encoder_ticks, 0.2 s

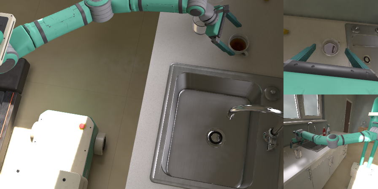R joints 43 81 74 48 102 55 9, 382 -881 994, -6 -65 -76, -100 9 0, 128. Camera -446 -751 2585, 31 13 -94, 19 -98 -7
2534,2964,2890,2592,3210,2675,2145,128

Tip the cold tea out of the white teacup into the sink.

2589,2955,2878,2490,3191,2645,2211,128
